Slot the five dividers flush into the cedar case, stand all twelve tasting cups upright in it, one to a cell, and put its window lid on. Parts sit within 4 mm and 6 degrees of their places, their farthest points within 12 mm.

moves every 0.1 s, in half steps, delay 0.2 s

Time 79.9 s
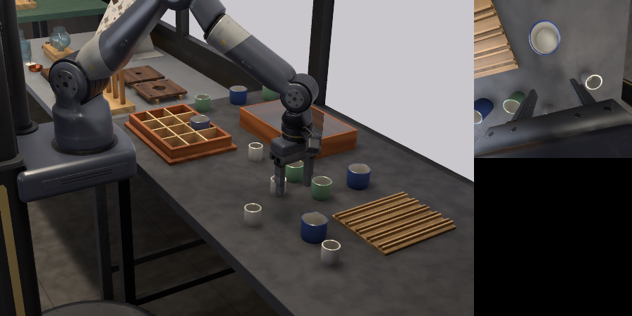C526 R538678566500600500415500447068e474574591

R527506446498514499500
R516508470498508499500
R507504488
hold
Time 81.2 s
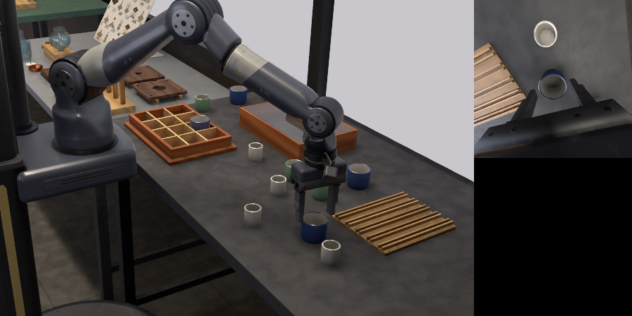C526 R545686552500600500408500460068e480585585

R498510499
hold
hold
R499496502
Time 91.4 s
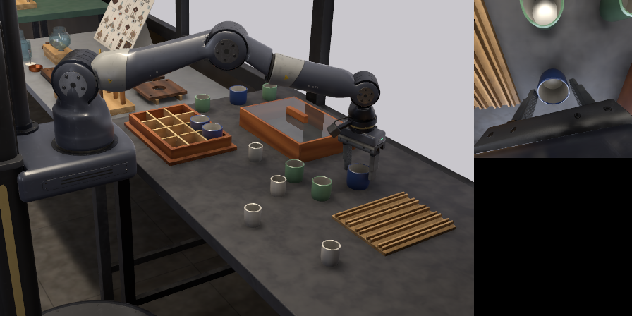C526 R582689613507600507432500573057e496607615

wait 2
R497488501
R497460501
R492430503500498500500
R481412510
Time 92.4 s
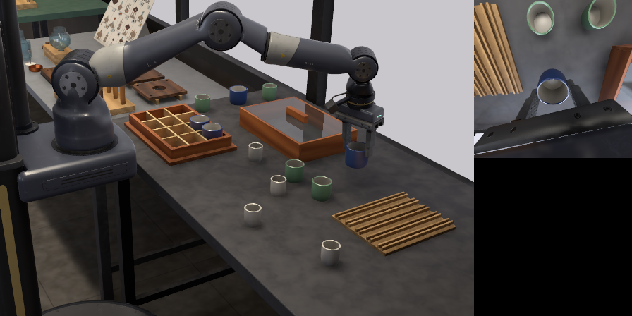C526 R574670619507599507429500570057e489588618

R405494566500488500500
R405498566501488503500
R404498565501488503500
R404498565500488500500
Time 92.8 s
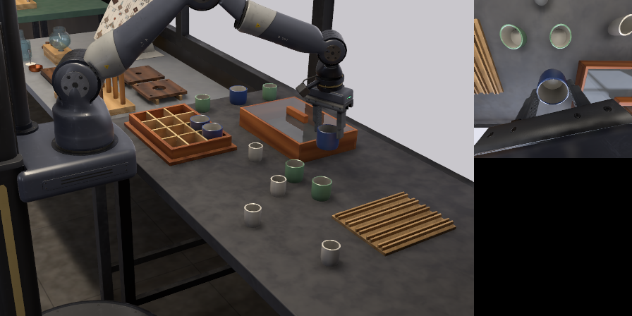C526 R555668633507599508423501563057e476570624

R405498566500486500500
R405498566499486502500
R406498564501488503500
R405498566502488501500
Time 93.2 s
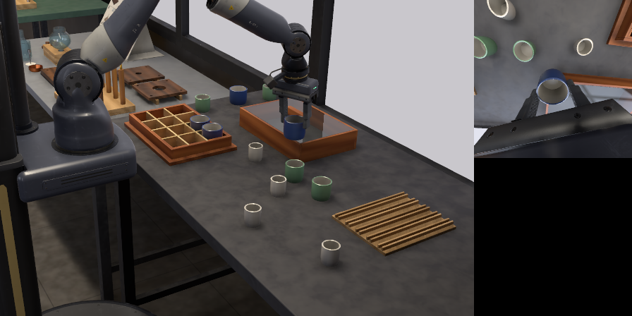C526 R534668648506600508417501556057e465559631

R405498566500486500500
R407498567500486500500
R407500567502488501500
R406500564502488501500
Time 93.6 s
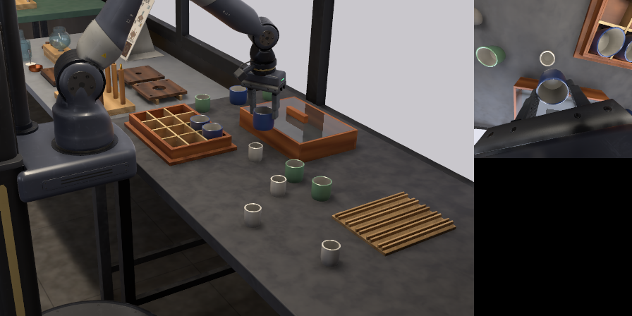C526 R514668662506600508412501547057e453553636

R406498564499488502500
R406498564499486502500
R405498566502486501500
R405498566502488501500
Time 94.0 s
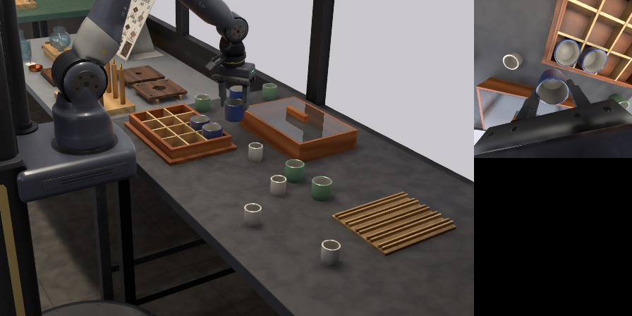C526 R494668677504600508408501539057e443549641

R409500563502488501500
R411500562502488501500
R426506553501490503500
R453518533499494502500
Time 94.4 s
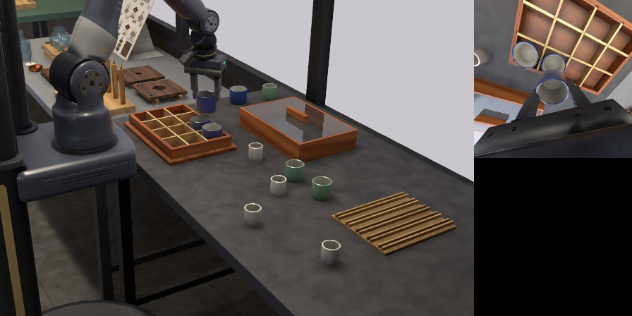C526 R475669691504599509405501530057e434547646

R479524515
R494514504502498501500
hold
hold
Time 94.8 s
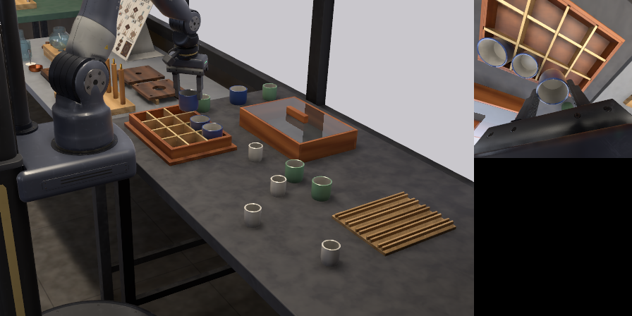C526 R468672696503600509404500527057e433548650

hold
R501500498
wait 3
R501504498
R503520499
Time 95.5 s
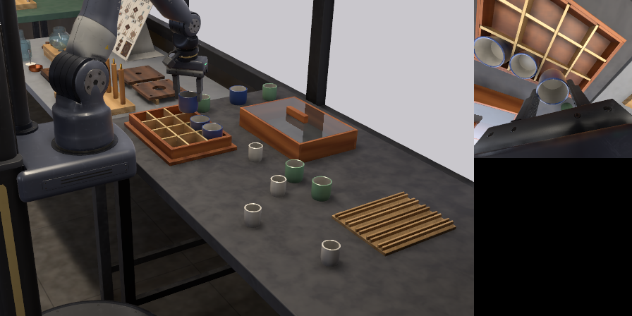C526 R468673696503599510404500527057e433548650

R503536497
R503546499
R501546498
R499538497
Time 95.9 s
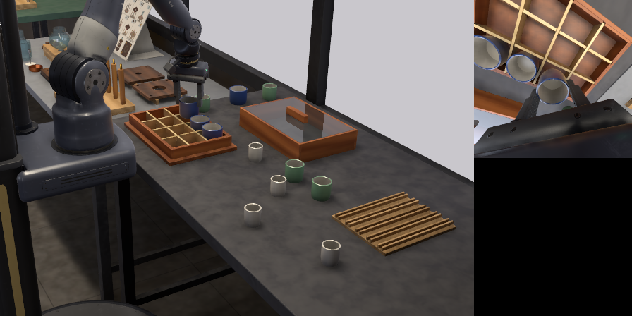C526 R469679696503599510404500527057e437551654

R499526497
R499512497
hold
hold
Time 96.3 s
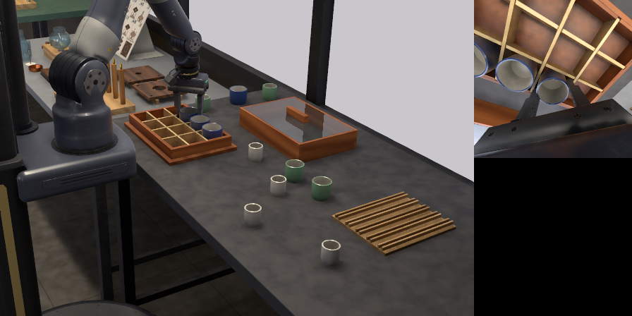C526 R469686696503599510404500527057e440554658

R499500497500500500512
hold
hold
hold
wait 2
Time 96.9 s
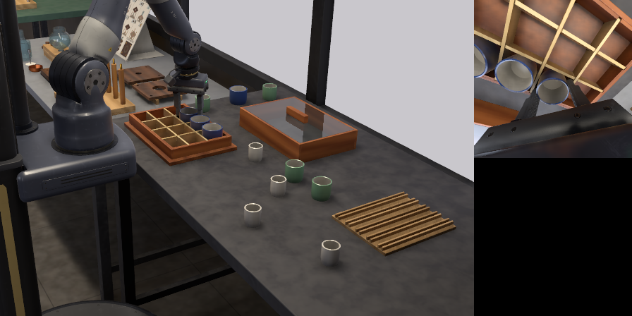C526 R469686696503599510404500527063e440554658

R501488498
R501462498
R508448512
R529466546497498501500
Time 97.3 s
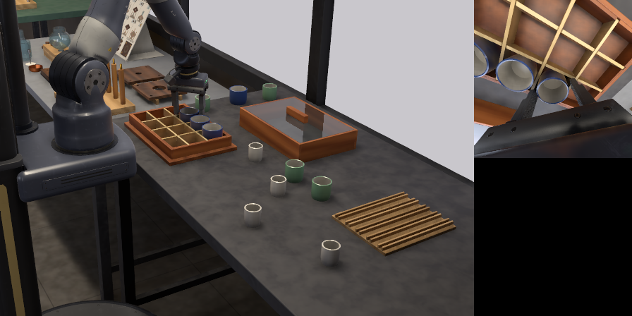C526 R469681696503599510404500527069e438552656

R547490576495498502500
R556502588495498502500
R556500588496496500500
R556500588
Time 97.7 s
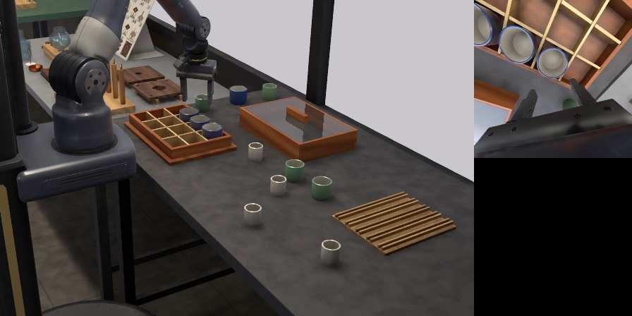C526 R479678712501600507403500525069e442557662

R556500588497496501500
R558500589497496501500
R558498589498496499500
R556498588496496499500
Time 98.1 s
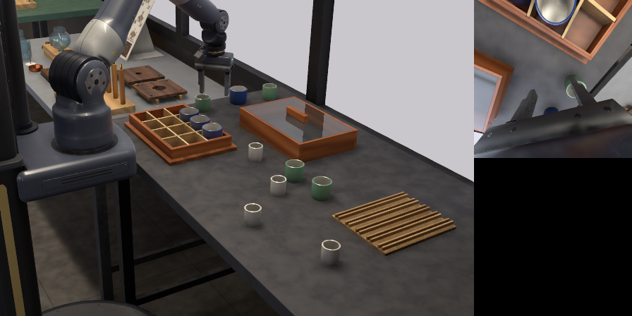C526 R490678729500600504403500523069e449569674

R556498586496496500500
R553498583
R545500571500498500500
R532504551
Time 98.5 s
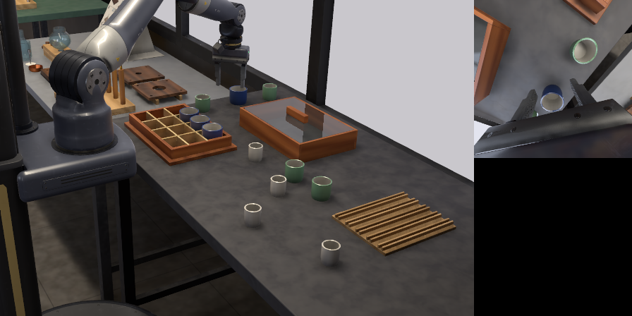C526 R502679748500600500402500520069e456589685

R517506528501498498500
R507502509
R502498501
hold
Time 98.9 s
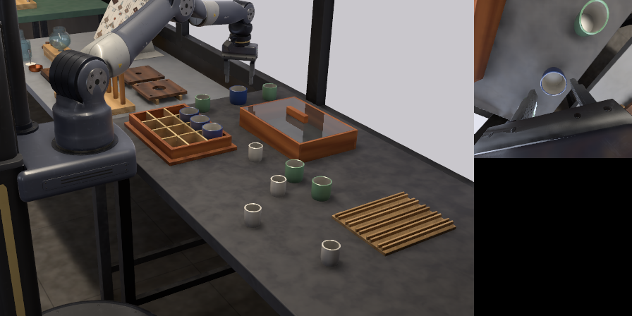C526 R507680756500600500402500519069e458601690

hold
hold
R499504497
R499518497
R497532497
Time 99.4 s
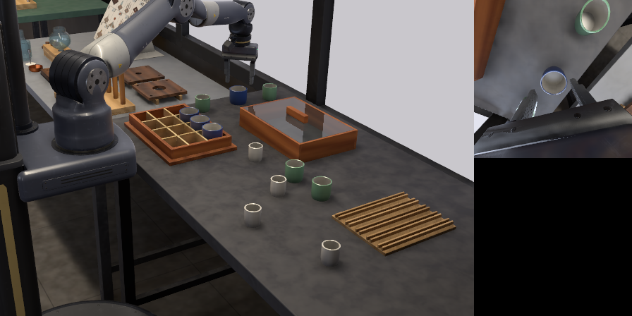C526 R507681756500600500402500519069e458601690

R497536497
R499530497
R499518497
R499508497
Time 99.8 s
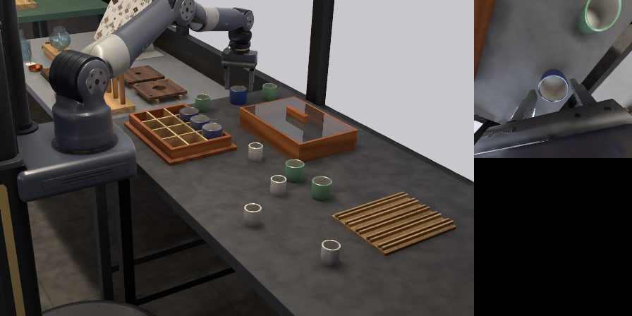C526 R507688756500600500402500519069e459604690

hold
hold
hold
R501498498500500500480
hold
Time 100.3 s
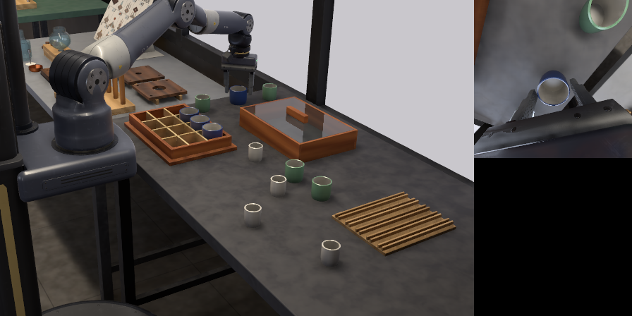C526 R507689756500600500402500519069e459605691

R499498497
hold
hold
hold
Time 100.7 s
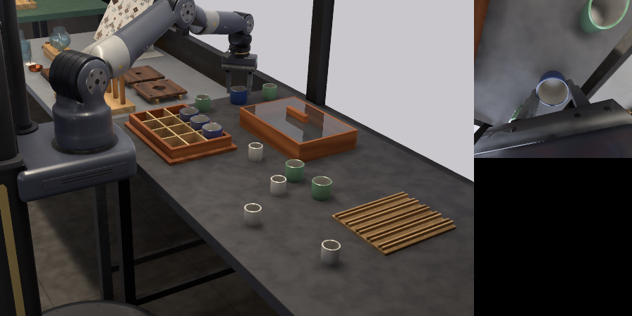C526 R507689756500600500402500519056e459605691

R499486497
R499460497500500500490
R496432494
R484412481
R467418463
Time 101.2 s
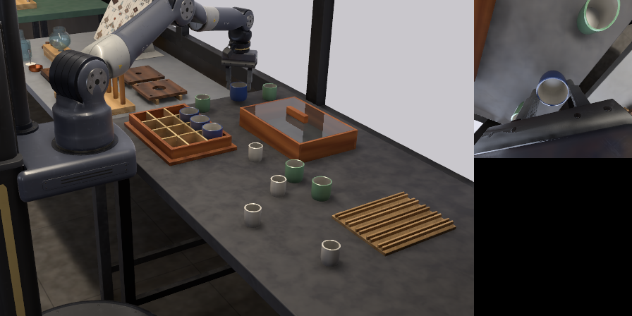C526 R506679755500600500402500519056e458601690

R443444443
R426474426
R421488417
R419496417
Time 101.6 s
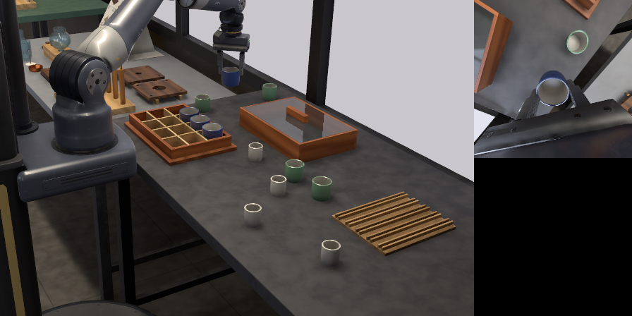C526 R493669743501600500402501519056e450578681

R417500416
R417498416
R419498415
R421500417
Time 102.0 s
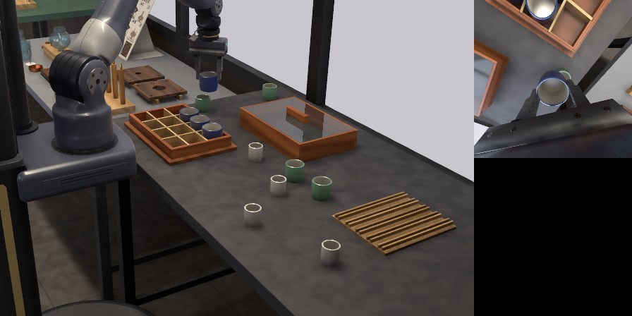C526 R478669728501600500402501519056e440561670

R424508421
R437516435
R463528462
R485530483
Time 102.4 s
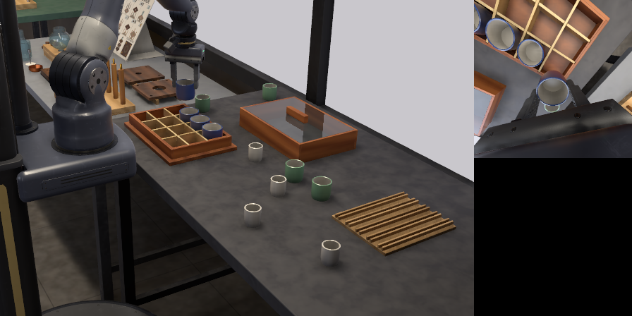C526 R461672711501600500402501519056e432552661

R498518495
hold
hold
hold
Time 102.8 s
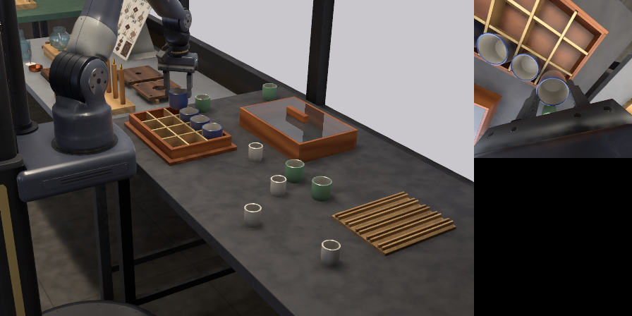C526 R460675710500600500402500519056e432553662

hold
R498500499
R500508500
R502520501
R502534501
R499540497
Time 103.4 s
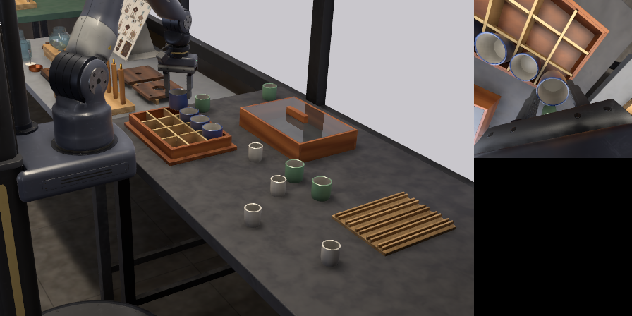C526 R460678710500600500402500519056e433554664

R499534497
R499524497
R501512498
hold
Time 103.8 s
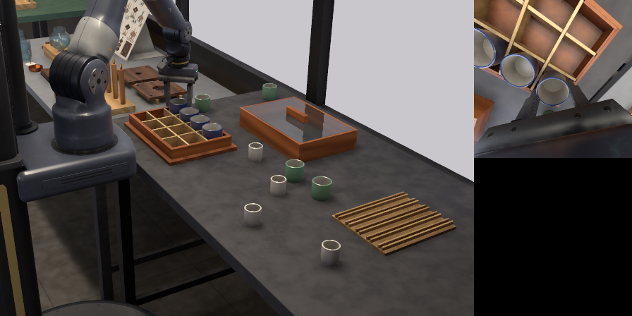C526 R460685710500600500402500519056e435558668

hold
R501498498500500500512
hold
hold
hold
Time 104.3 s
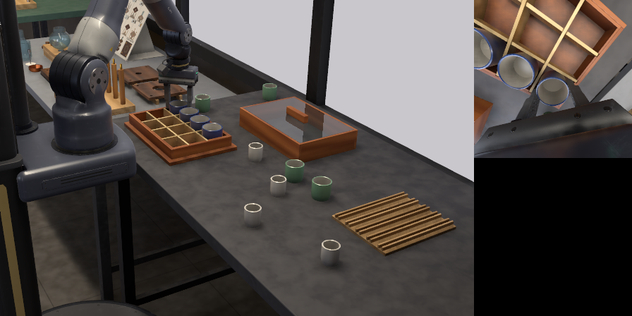C526 R460686710500600500402500519067e436558668

R499498497
R499476497
R500450500
R517454522500502500500
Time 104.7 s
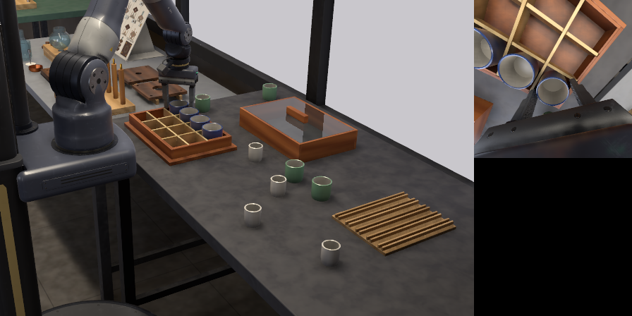C526 R460684710500600500402500519068e435557667

R540478552500506500500
R553496572500508500500
R556500578500508500500
R555500573502508501500
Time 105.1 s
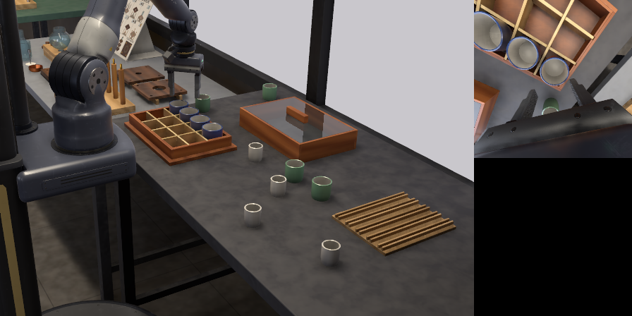C526 R467678720500600500403500522068e437560669

R549500566502508501500
R535506548
R520514527501502498500
R509510510
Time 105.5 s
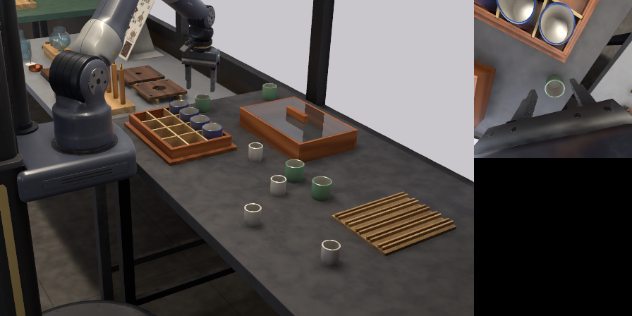C526 R478679735500600500404500527068e443569677

hold
R501498498
hold
hold
R499500497500500500491
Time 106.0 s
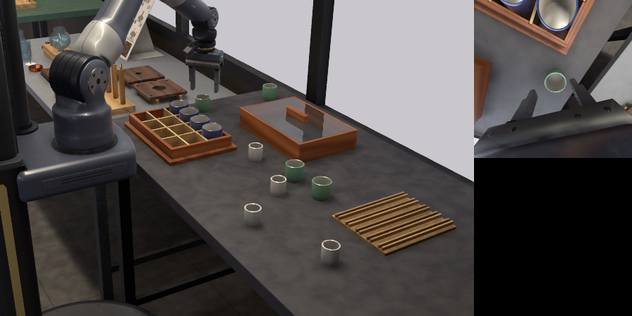C526 R479680736500600500404500528068e444571679

R494508498
R492522499
R492534499
R496540499
R499530497
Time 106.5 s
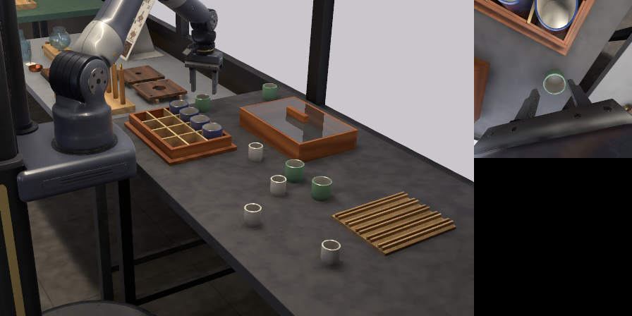C526 R478685736500600500404500528059e444573681

R499516497
hold
hold
hold
